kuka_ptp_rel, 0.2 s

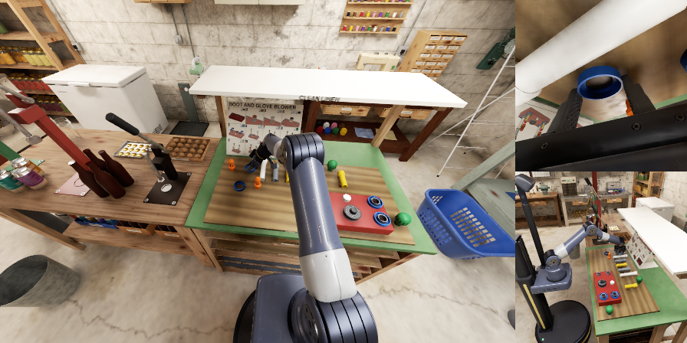R joints -16 66 52 34 51 103, 671 275 32, 13 48 -87, -96 27 0, 57. Torso joints 518. Base. Camera 21 163 703, 68 8 -73, 11 -99 0

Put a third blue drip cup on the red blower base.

PTP_REL {A1 0.25, A2 -3.54, A3 0.87, A4 -1.53, A5 2.39, A6 0.69}
GRIP(47.2)
